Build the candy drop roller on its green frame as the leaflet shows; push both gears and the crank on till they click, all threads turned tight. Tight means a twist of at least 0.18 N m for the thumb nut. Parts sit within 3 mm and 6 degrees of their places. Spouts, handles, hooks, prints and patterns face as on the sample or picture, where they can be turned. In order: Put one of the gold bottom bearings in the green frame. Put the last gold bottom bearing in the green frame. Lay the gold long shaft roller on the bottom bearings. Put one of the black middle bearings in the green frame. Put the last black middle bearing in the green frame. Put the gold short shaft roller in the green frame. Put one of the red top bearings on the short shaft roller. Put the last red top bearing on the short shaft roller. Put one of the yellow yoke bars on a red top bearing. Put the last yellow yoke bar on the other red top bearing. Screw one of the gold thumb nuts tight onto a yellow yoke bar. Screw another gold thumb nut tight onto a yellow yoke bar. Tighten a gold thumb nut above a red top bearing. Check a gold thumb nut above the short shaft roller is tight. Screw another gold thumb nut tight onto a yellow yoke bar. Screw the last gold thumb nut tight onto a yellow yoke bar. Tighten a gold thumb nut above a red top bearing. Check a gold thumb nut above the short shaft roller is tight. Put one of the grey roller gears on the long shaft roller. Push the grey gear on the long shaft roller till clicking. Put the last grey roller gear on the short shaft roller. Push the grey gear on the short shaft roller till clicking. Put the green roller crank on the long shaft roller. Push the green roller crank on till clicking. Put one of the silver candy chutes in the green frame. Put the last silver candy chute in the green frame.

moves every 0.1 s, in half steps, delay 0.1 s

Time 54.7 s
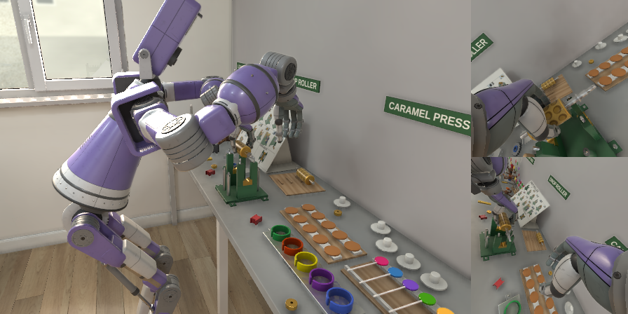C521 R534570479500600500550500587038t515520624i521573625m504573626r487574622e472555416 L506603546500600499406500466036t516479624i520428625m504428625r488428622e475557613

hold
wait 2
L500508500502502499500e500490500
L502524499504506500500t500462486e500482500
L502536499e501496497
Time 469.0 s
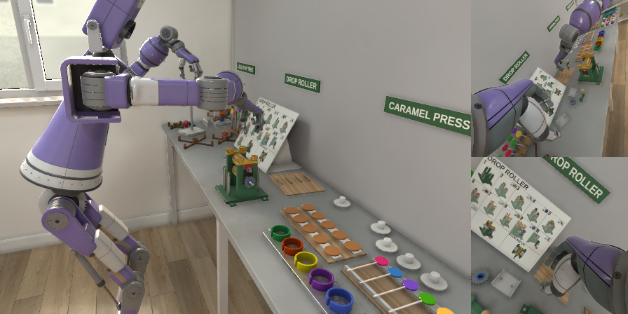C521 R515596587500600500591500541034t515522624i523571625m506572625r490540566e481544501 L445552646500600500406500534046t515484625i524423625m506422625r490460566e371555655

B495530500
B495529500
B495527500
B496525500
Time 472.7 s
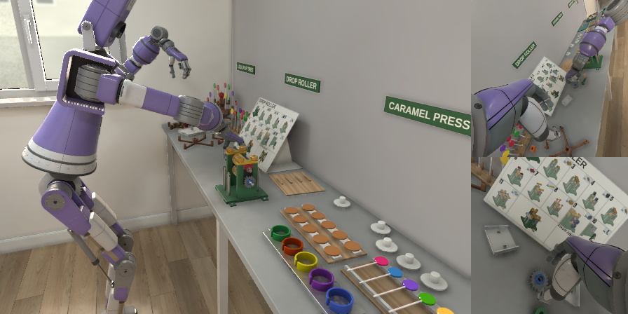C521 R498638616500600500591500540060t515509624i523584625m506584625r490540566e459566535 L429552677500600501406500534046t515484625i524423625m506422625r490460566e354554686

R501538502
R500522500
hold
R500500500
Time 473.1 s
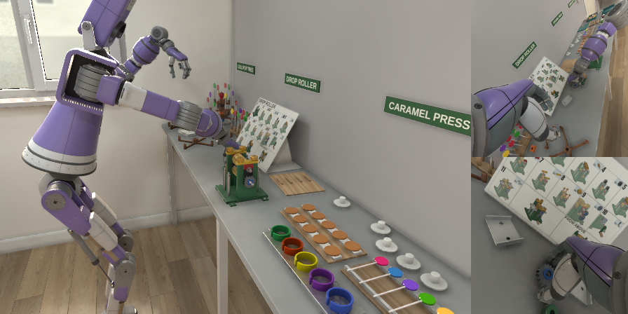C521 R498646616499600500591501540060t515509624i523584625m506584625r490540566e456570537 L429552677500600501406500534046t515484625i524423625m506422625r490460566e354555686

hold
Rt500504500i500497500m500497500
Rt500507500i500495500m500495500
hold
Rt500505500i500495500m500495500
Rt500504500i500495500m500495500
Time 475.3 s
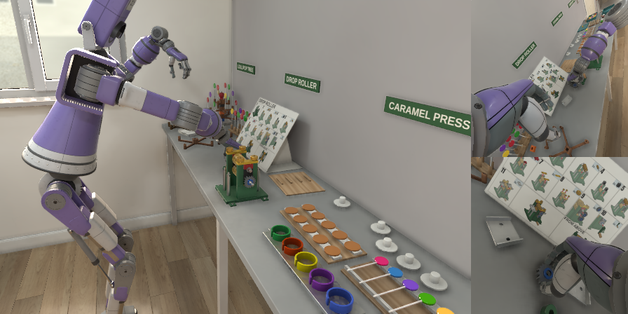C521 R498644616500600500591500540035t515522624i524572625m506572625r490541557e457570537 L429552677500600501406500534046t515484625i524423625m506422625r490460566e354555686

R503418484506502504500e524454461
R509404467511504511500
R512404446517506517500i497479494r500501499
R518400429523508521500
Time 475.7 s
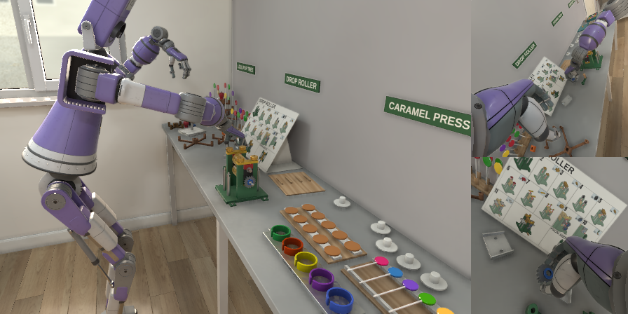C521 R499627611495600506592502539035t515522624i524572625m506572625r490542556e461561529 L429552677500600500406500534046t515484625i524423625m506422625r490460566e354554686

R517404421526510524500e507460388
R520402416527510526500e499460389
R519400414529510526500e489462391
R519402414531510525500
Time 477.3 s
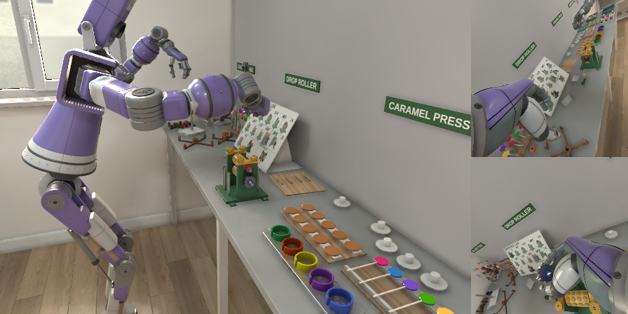C521 R512565541460536584590532529035t515522624i524572625m505572625r490543555e442548463 L429552677500600500406500534046t515484625i524423625m506422625r490460566e354555686

R512612436528508513500e485556501
R509618443526508512500e491576516
R508618446525506510500e496592534
R508618448522506509500e503598552
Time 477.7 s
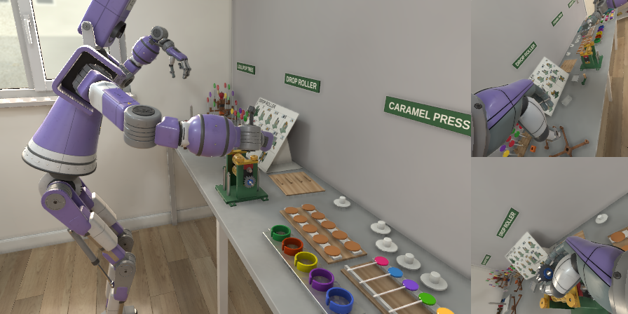C521 R514587527463514592589534531035t515522624i524572625m505572625r490543555e438560463 L429552677500600500406500534046t515484625i524423625m506422625r490460566e354554686

R508612454518506508500e515588569
R505602468513504506500e525566578
R503590484508502505500e542538589
R501564497e552506587
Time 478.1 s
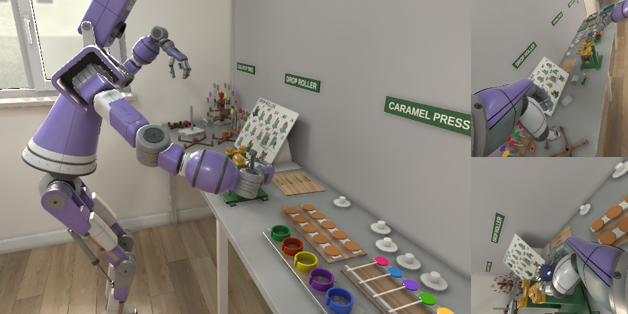C521 R516609518466501594589534532035t515522624i524572625m505572625r490543555e440577476 L429552677500600501406500534046t515484625i524423625m506422625r490460566e354555686

R498536505e545490569
R498516505e525490538
Re509496512
hold
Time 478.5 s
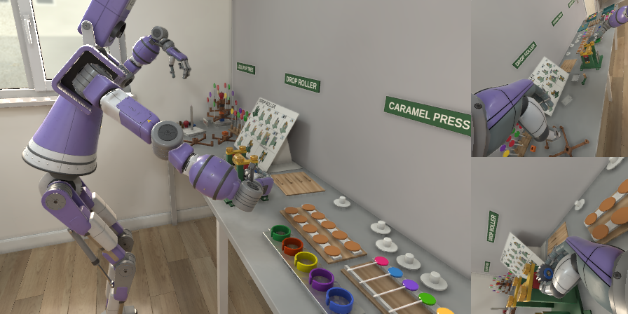C521 R515616519466500594588534532035t515522624i524572625m505572625r490543555e448577489 L429552677500600501406500534046t515484625i524423625m506422625r490460566e354554686

hold
hold
R502496499e488510479 L500504500
Re475522462 L500510500
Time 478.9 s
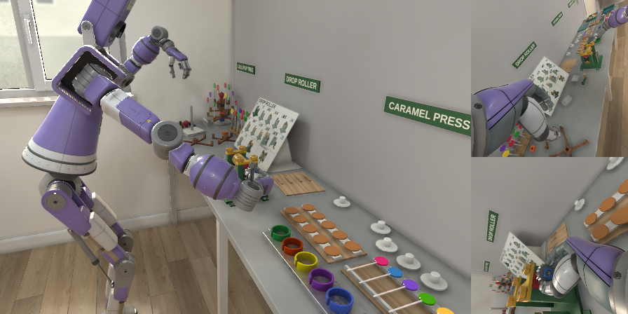C521 R516616519466500594588534532035t515522624i524572625m505572625r490543555e448577489 L429552677500600501406500534046t515484625i524423625m506422625r490460566e354554686

Re472528453 L500518500e499514503
R500496500502500499500e474528454 L500522500e500518504
Re477530455 L501526502e500522504
Re478532457 L500530500498500501500e501528504
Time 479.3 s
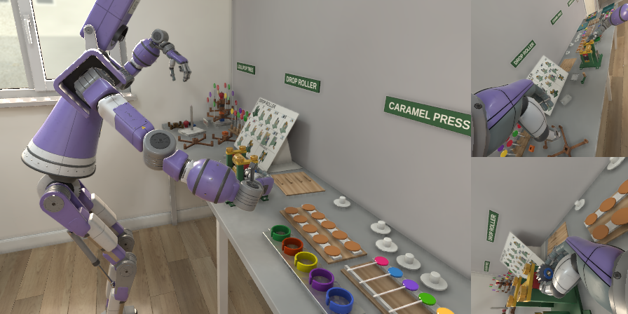C521 R515616519465500594588534533035t515522624i524572625m505572625r490543555e444582481 L429556677500600501406500534046t515484625i524423625m506422625r490460566e354557686

Re480532458 L500534500e501532504
Re483528461 L500536500500500500500e500534504
Re487528464 L500538500e500538504
Rt503538486i497478494e488528468 L498542501e500540504
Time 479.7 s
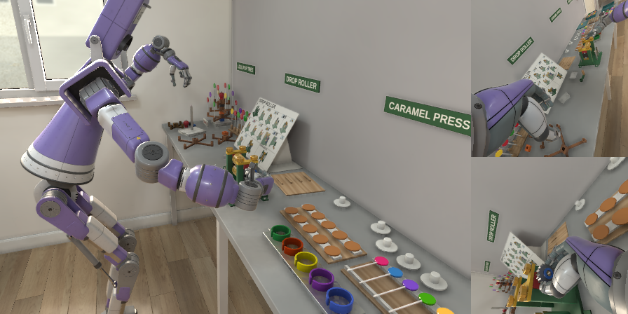C521 R515616519466500594588534532035t515522624i524572625m505572625r490543555e440589473 L429564677500600500406500534046t515484625i524423625m506422625r490460566e354564687

Re489528472 L498544501e497540503
Re493526475 L500544500e495540504
Re493524477 L500542500e497538503
Re494524479 L499542498e496540501
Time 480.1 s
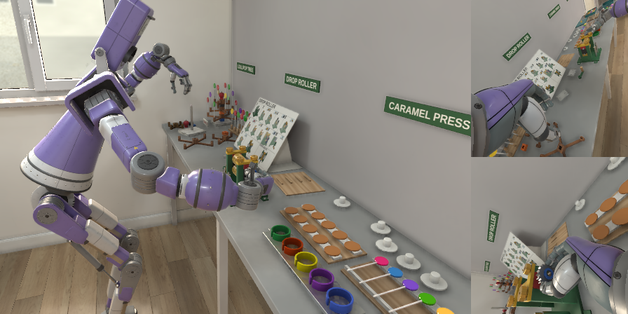C521 R515616519466500594588534532035t514522624i523572625m505572625r490543555e437594467 L429573677500600500406500534046t515484625i524423625m506422625r490460566e353572688

Re495522481 L497540499e494536502
R500500500e496520484 L498538501e494534502
Re497520486 L500536500e494532502
Re498516490 L500532500e494526502
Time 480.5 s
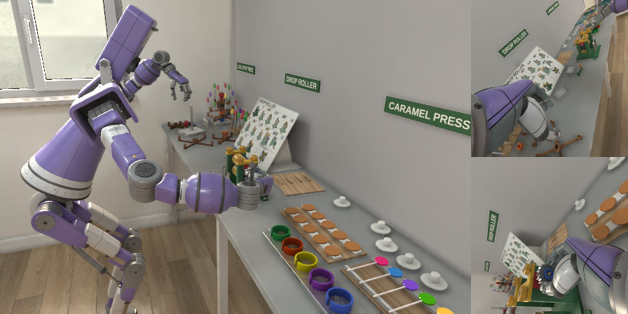C521 R515616519466500594588534532035t513522624i523572625m505572625r490543555e437599463 L429581677500600500406500534046t515484625i524423625m506422625r490460566e352580689

R500502500e499514492 L500528500e494522500
Re498510494 L500522500e494516500
Rt506538485e499510496 L500518500e494512500
L500510500502500499500
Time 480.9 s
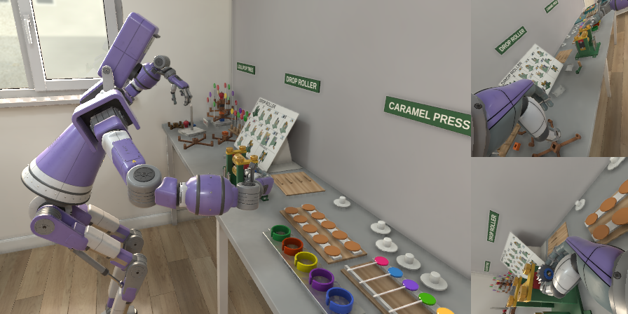C521 R515616519466500594588534532035t513522624i523572625m505572625r490543555e436602461 L429586677500600500406500534046t515484625i524423625m506422625r490460566e351584689

hold
hold
L500502500
R500502500
hold
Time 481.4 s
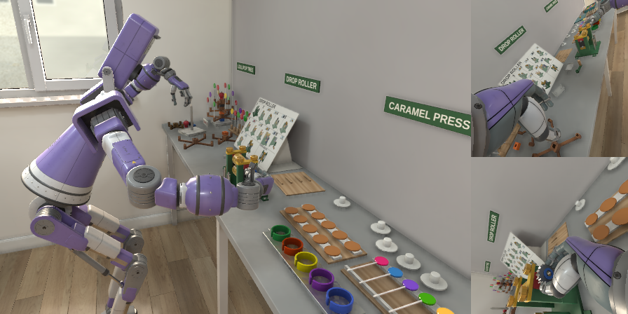C521 R515616519466500594588534532035t514522624i523572625m505572625r490543555e436602461 L429587677500600501406500534046t515484625i524423625m506422625r490460566e350585689

hold
R497502503
R496506506
R495506508e494512500
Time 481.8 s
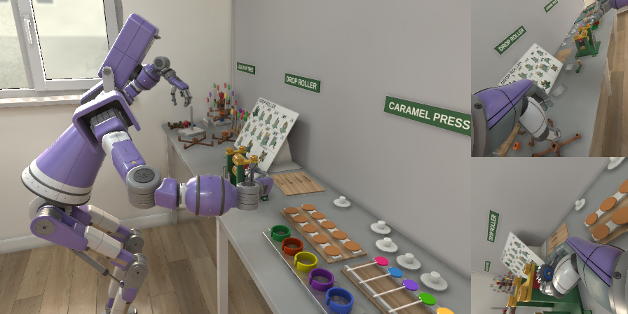C521 R515616519466500594588534532035t514522624i523572625m505572625r490543555e436602461 L429587677500600501406500534046t515484625i524423625m506422625r490460566e350585689

R495506510e494516502
R495506510e494514502
R495504510e492510501
R495504510e492510501
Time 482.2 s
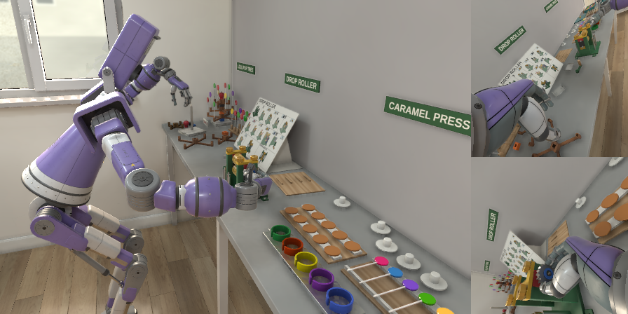C521 R514617521466500594588534532035t514522624i523572625m505572625r490543555e435605461 L429587677500600501406500534046t515484625i524423625m506422625r490460566e350585689

R496502512e494510502
R496500512e496508501
R496500512e496504500
R493500515500500500500e495502498
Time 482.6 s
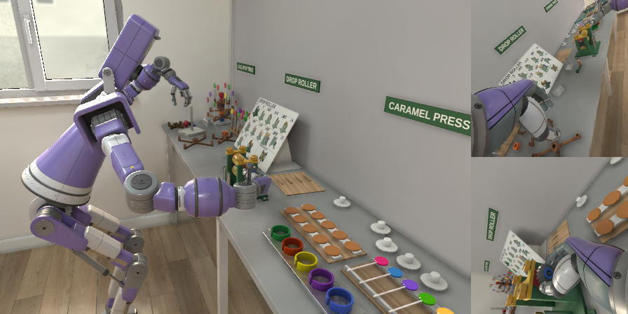C521 R514617523466500594588534532035t515522624i523572625m505572625r490543555e434607461 L429587677500600501406500534046t515484625i524423625m506422625r490460566e350585689

R492500514
R496502508
hold
hold
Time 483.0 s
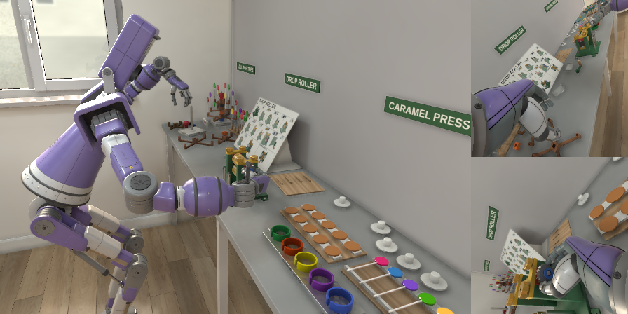C521 R513618525466500594588534532035t515522624i523573625m505572625r490543555e434607461 L429587677500600501406500534046t515484625i524423625m506422625r490460566e350585689

R498500501t503536487i498479494m500483495
Rt501518496i499490498m501492498
Rt500499500i500500501m500499500
Ri500501500m500501500
Rt500499500i500501500m499501500
Rt500499499i500502499m500502499
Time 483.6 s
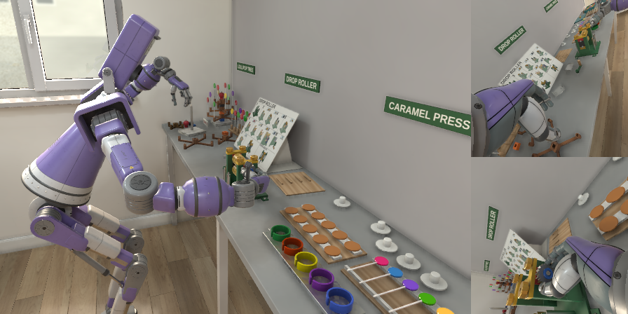C521 R513618525466500594588534532039t516520624i523574626m506573625r490543555e433607461 L429587677500600501406500534046t515484625i524423625m506422625r490460566e350585689

Rt500497500i500503500m500503500
Rt500494500i500505500m500506500r500498504
Rt500496500i500503500m501504500r500499505
R505502492t500499500i500500499m501501500r500499505
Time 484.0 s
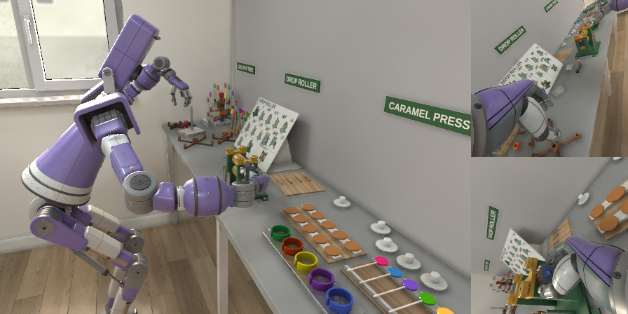C521 R513618526466500594588534532048t515516624i523579626m505578625r490541558e433607461 L429587677500600501406500534046t515484625i524423625m506422625r490460566e350585689

R509502479i500498500m501498500r500499506
R509502478r500499505
R506500487m500499500r500499504
Rr500500502
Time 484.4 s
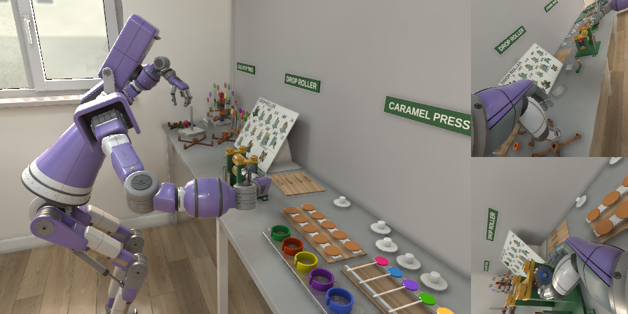C521 R514618522466500594588534532046t516516624i523578626m507577625r490540565e434607462 L429587677500600501406500534046t515484625i524423625m506422625r490460566e350585689

hold
Ri500499500
Rt499506500i500493500m500494500
Rt499511500i500488500m500488500
Rt500511500i500487500m500488500
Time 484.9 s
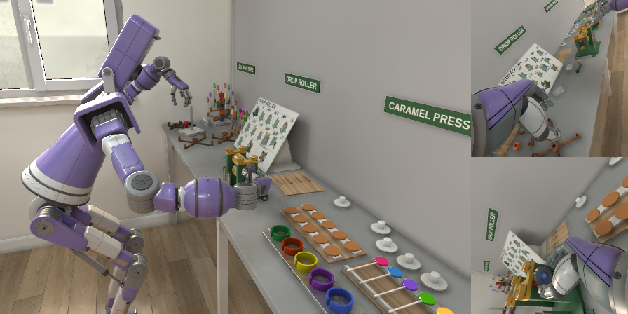C521 R514618522466500594588534532039t515519624i523573626m506574625r490540566e435607462 L429587677500600501406500534046t515484625i524423625m506422625r490460566e350585689

Rt500510500i500494500m500495500
Rt500503500i500496499m500496500
Rt500503500m500497500
Rt500502499i500496499m500498499
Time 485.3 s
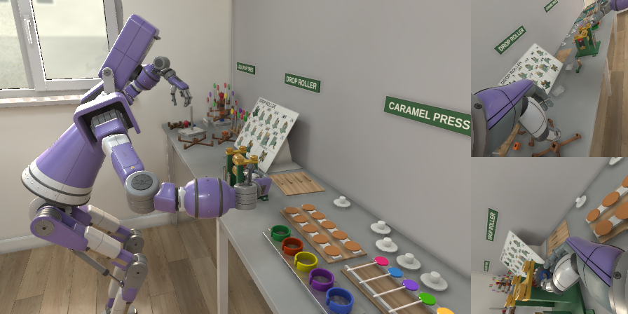C521 R514618522466500594588534532020t515529624i523563625m506564625r490540566e435607462 L429587677500600501406500534046t515484625i524423625m506422625r490460566e350585689

Rt501513496i499493498m500494497r500500498
Rt500502500i500501500m500499500r499500500
Rt501508498i500498499m500496499r500500499
Rt499495502i501504502m500502502r500500501
